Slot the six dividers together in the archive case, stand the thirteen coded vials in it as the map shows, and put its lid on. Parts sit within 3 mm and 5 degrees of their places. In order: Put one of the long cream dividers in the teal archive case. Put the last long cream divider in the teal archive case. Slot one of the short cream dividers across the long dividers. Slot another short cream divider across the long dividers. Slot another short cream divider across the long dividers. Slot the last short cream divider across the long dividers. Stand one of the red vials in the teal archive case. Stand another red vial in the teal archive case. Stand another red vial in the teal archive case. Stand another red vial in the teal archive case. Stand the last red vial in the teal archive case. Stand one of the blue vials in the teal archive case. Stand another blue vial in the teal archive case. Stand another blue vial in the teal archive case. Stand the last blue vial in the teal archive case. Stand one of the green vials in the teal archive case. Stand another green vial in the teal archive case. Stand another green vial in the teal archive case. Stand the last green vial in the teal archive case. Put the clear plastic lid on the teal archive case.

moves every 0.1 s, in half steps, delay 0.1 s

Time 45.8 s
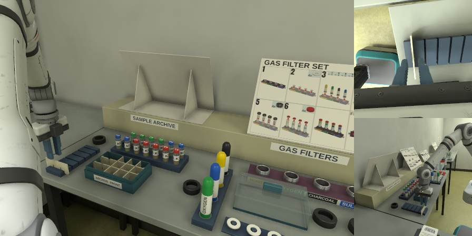C522 R399608420500600500543500590020e429491353

R502540501
R502550501
R500542500500500500480
R501528498
R500514500
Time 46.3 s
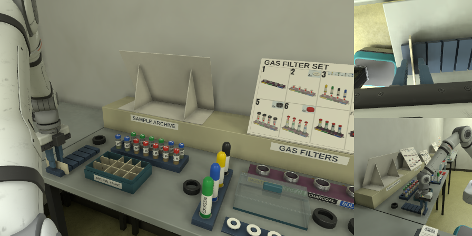C522 R400617420500600500543500590017e427495356

hold
R500500500
hold
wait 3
R500482500
R500460500499506502500
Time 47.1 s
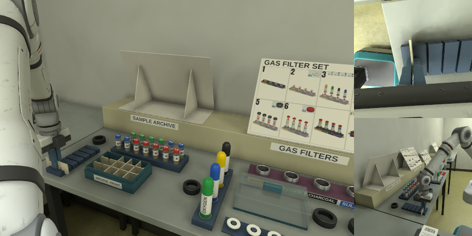C522 R400618420500600500543500590003e427496357

R506432500499526502500
R516416500500550500500
R533418501500564500500
R549432501498570499500
R566458502498572499500
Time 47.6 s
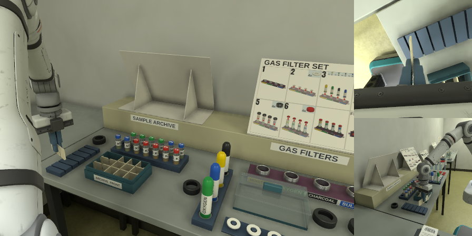C522 R403602421500600501567500574003e431488351

R574480504498572499500
R576496502500572500500
R578502503500572500500
R580506504500572500500
R582510504498572499500
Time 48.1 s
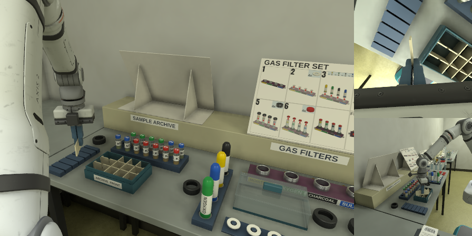C522 R423597421499600500599501513003e441483348

R582518504500568500500
R578524503501562498500
R556528501501544498500
R531526502500526500500
R510518501500512500500
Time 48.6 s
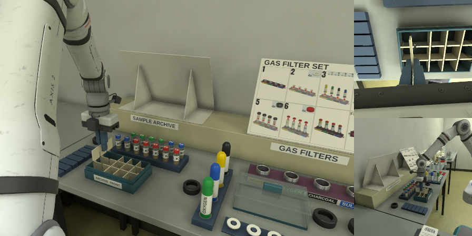C522 R440601422500600500593500464003e449484350

R502508501
hold
R498500499500500500500
hold
hold
R501512498
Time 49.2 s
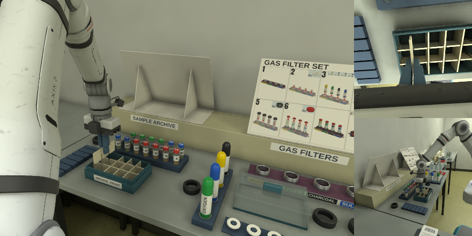C522 R442604422500600500591500459003e450485351

R502524499
R502530501
R500528500
R498528499
R500530500
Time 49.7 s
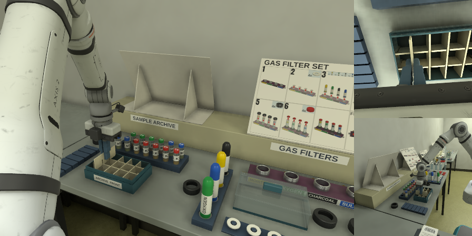C522 R442609422500600500591500459003e450487354

R500530500
R500526500
R500522500
R500518500
R500514500
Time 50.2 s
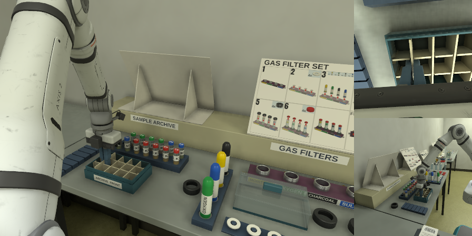C522 R442617422500600500591500459003e449490358

R500508500500500500518
R500504500
hold
hold
hold
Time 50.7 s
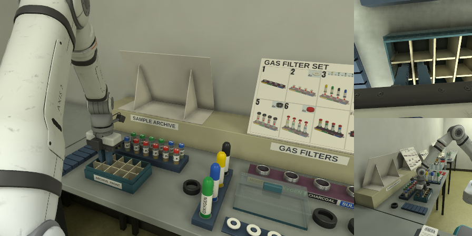C522 R442619422500600500591500459020e449491359

hold
hold
hold
hold
R500484500
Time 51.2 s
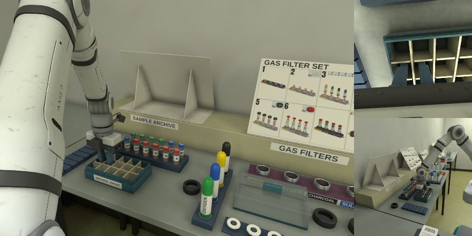C522 R442619422500600500591500459021e449492359

R500464500500500500512
R502432499
R504412499
R514398502
R530402504
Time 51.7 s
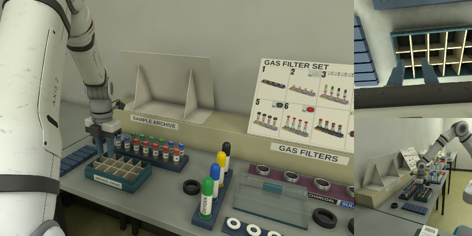C522 R442607422500600500591500459033e450486353

R564434507
R593470509
R609494512
R612500515
R613502513
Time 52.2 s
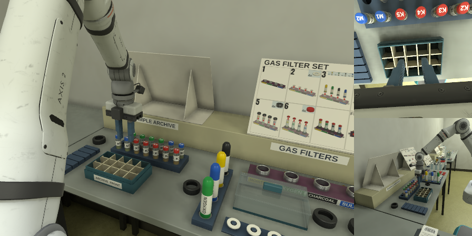C522 R462592424499600500591501459033e458481347

R613504513
R611506512
R608508513
R603512512
R590512511
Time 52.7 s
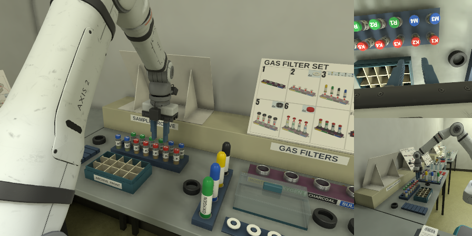C522 R491594428499600500591501459033e471485350

R562512507
R534512503
R514510502
hold
hold
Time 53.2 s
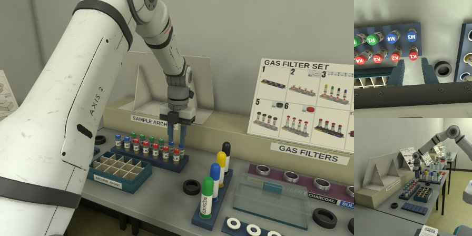C522 R503597429499600500591500459033e478489353

hold
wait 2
R501532502
R501562502500502500500
R501562502
R502534501500500500468
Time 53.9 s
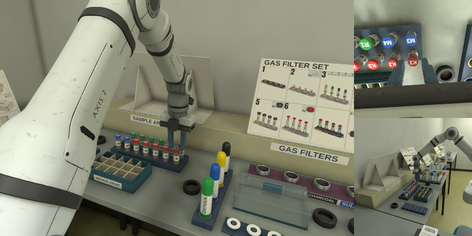C522 R503605429499600500591500459033e479492356

R501512498
hold
R500502500
hold
hold
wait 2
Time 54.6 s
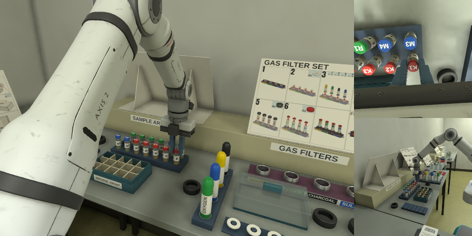C522 R503608429500600500591500459021e480494358

R500488500
R498468499
R496440499
R487422494
R459434482
R429460470
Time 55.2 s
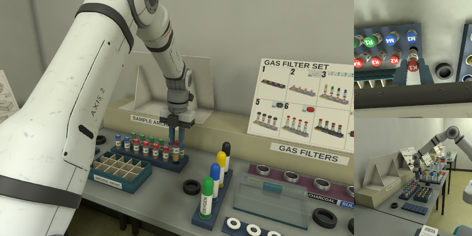C522 R502597429500600500591500459021e478489353

R411484463
R407494460500500500500
R415502462
R428506468
R450508480
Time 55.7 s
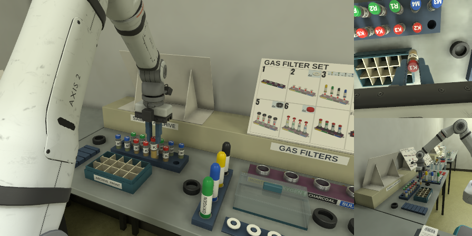C522 R481592420500600500591500459021e468480345

R472508488
R489506495
R496502499
hold
R500500500
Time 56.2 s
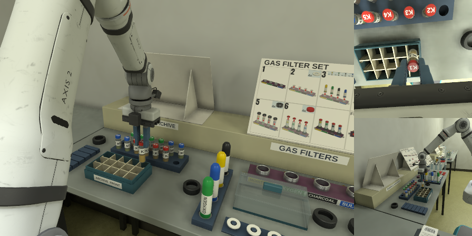C522 R474594417500600500591500459021e465479343

hold
hold
R502516501
R502534501
R502550501
R500552500
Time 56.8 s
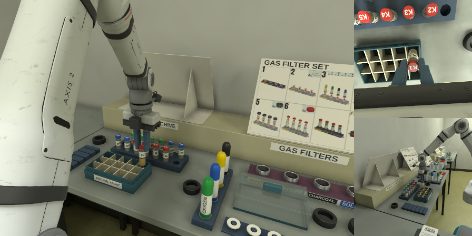C522 R474599417500600500591500459021e465480345

R500546500
R500536500
R500522500
R500510500500500500510
R500504500500500500506
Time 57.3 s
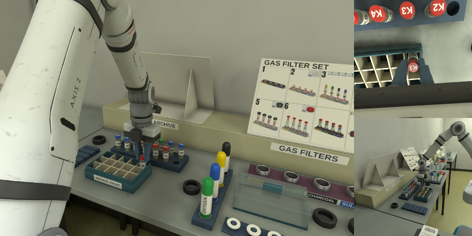C522 R474608417500600500591500459021e466484351

hold
hold
hold
hold
hold
R500482500
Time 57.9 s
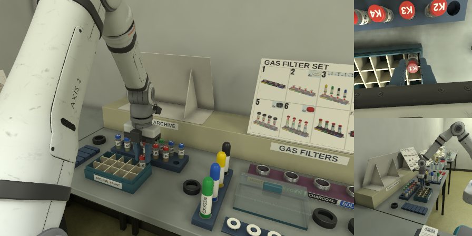C522 R474608417500600500591500459027e466484351

R502462501500500500505
R509436507
R520426516
R546444542
R570480561
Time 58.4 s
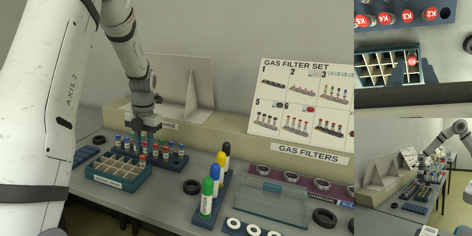C522 R476597419500600500591500459032e466481346

R579510568
R569524559
R542526536
R520524518
R505516505
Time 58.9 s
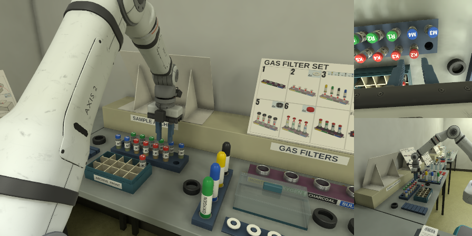C522 R492598433499600499591500459032e474490356

R501508502
hold
hold
hold
hold
hold
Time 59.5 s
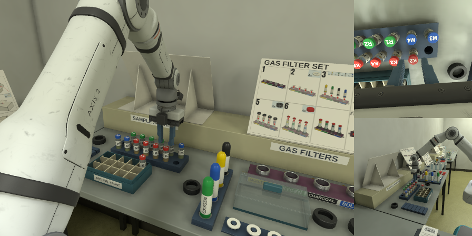C522 R493600434500600500591500459032e474492357

R501520498
R501536498
R501540498
R500526500501500498468
R500514500
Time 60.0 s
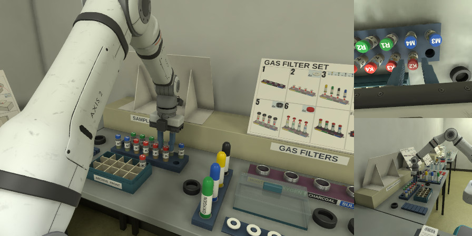C522 R493606434500600500591500459032e475494359

R500506500
R500502500
hold
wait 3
R500486500
R498466499
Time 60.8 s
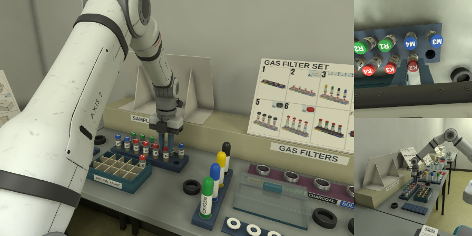C522 R493608434501600500591499459021e475495360

R497436497
R490416493
R470410481
R448420469
R427448457499500502500
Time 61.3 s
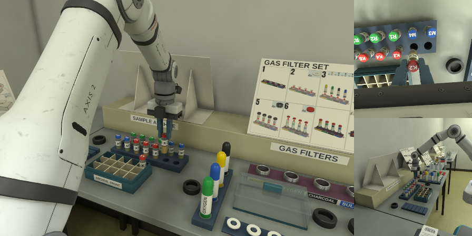C522 R492594433501600500591500459021e472487353

R414474449
R407496445
R405504445
R406510443
R409516446
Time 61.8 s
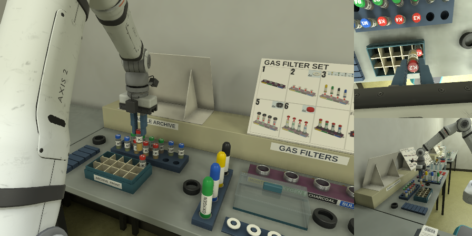C522 R469585420500600500591500459021e462477341

R420528453
R436536461
R461534477
R482524489
R495514496
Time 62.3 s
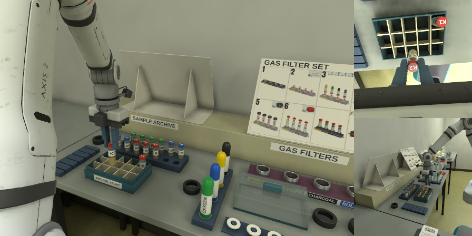C522 R451592409500600500591500459021e455474337

R500508500
hold
hold
hold
R500514500
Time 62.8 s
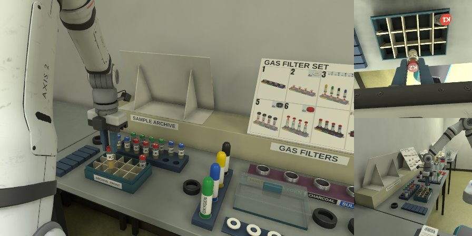C522 R451594408500600500591500459021e454475338

R502532501
R502546501
R500548500
R501544498
R500534500
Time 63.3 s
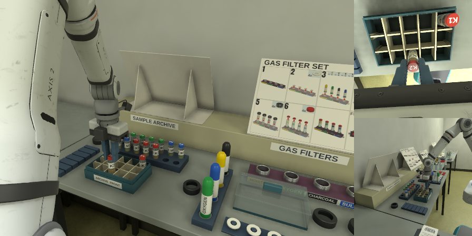C522 R451604408500600500591500459021e454478342

R500520500
R500510500500500500510
R500504500500500500506
hold
R500502500
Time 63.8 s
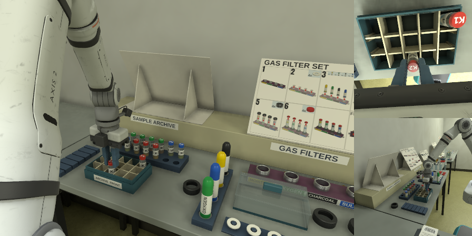C522 R451608408500600500591500459026e454480346

hold
hold
hold
hold
hold
R500484500
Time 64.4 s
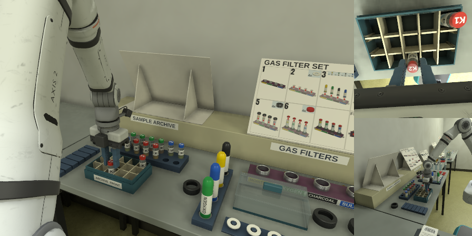C522 R451608408500600500591500459027e454480346

R502464501500500500505
R509438507
R520424518
R541432538
R563452557
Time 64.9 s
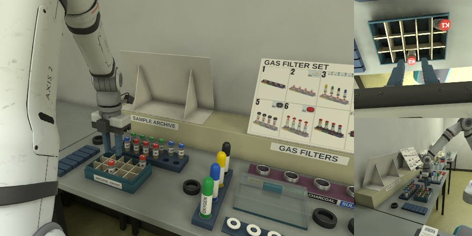C522 R453595411500600500591500459032e455476340

R578480569
R581496574
R582510572
R580516572
R572528563
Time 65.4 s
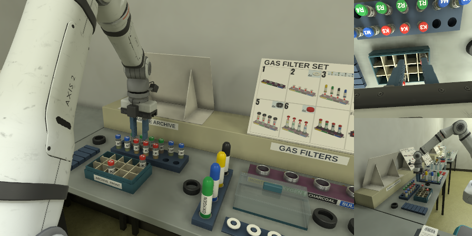C522 R473592429499600499591500459032e463482349

R558536551502500499500
R535536531
R517526515
R503514505
hold
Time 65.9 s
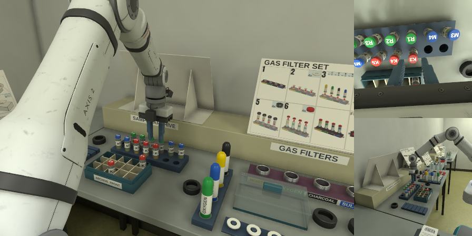C522 R484600438500600500591500459032e470492359

R498502499
hold
hold
hold
R500520500
R500538500
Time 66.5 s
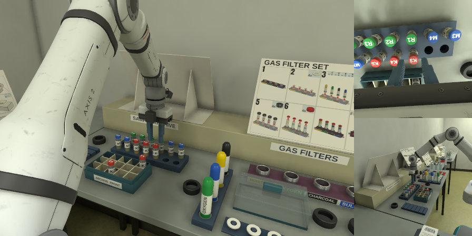C522 R484600438500600500591500459032e470493359

R500542500
R500528500500500500468
R501514498
hold
hold
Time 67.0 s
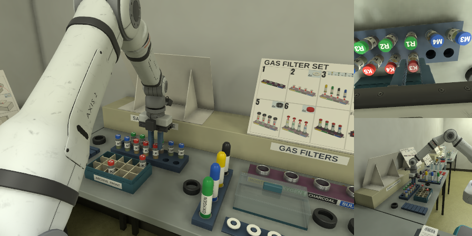C522 R484608438500600500591500459022e470496362

hold
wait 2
R500486500
R500466500
R496436499
R492414498
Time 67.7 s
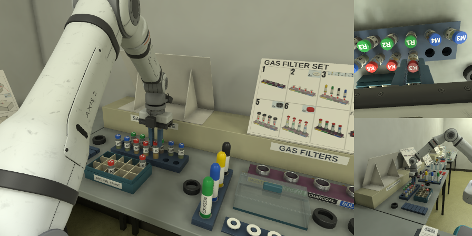C522 R484603438500600500591500459021e470495361

R480402497
R464404494
R436426491
R413454486
R398484486
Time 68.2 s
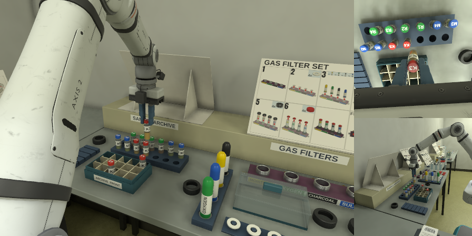C522 R474582437500600500591500459021e465486352

R394502485
R394518485
R399530484
R418546488
R440556492
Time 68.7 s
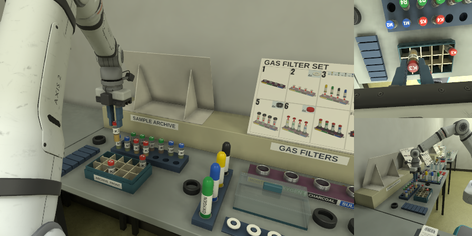C522 R447585433501600500591500459021e454483350

R468548495
R486530498
R498514499
R500506500
R500502500
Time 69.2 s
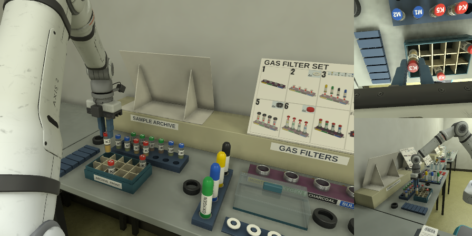C522 R441594432500600500591500459021e450486353

R500500500
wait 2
R500514500
R498532499
R498546499
R500550500
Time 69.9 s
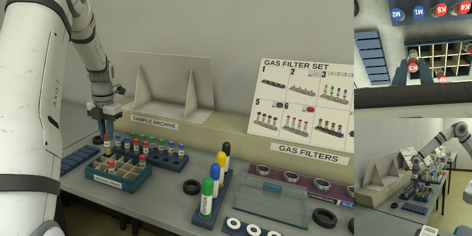C522 R441597432500600500591500459021e450487354

R500544500
R500534500
R500520500
R500510500500500500510
R500504500500500500506
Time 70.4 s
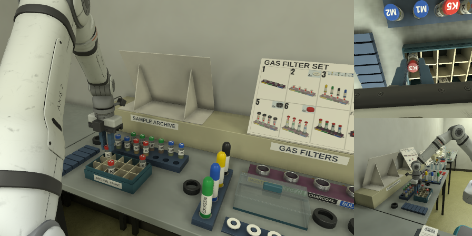C522 R441607432500600500591500459021e449491358

hold
hold
hold
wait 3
R500482500
R502462501500500500505
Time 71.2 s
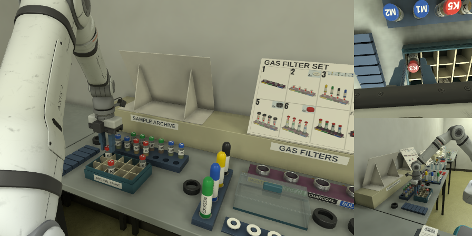C522 R441608432500600500591500459027e449492359

R508434502
R519422505
R550440514
R584474525
R605500533
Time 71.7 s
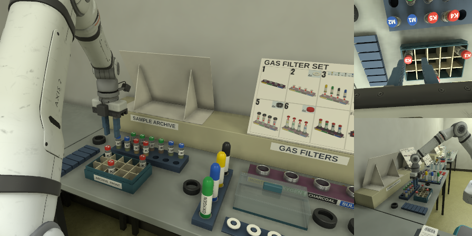C522 R448593434500600500591500459032e452487354

R607510534
R596520529
R580528524
R551530516
R525522509
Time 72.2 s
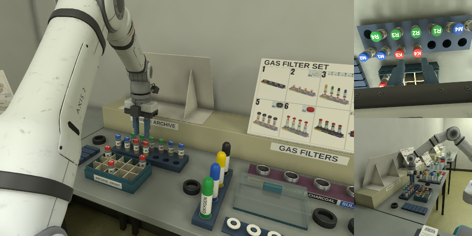C522 R472598442500600500591500459032e464493360

R508512502
R502506501
R500504500
hold
hold
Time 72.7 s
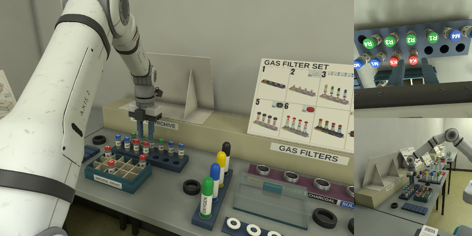C522 R474600442500600500591500459032e465495362

hold
R500518500
R501536498
R501540498
R500528500500500500468
R500514500
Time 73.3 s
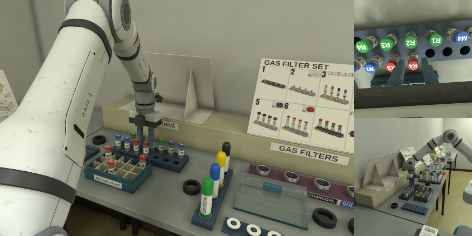C522 R474607442500600500591500459032e465497364

R500506500
hold
hold
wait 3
R500484500
R500466500
